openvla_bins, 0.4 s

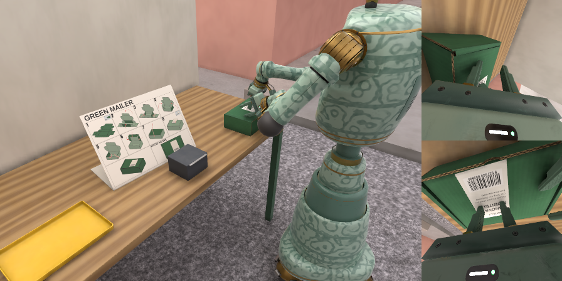R 211 -179 1564, -22 73 65, -60 43 -68, 35. L 164 -145 1479, -68 14 72, -41 -89 -21, 40. Base. Camera 764, -2 -85 -53

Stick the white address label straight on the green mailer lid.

125 127 130 128 128 128 81 128 129 128 128 128 128 95 128 128 128
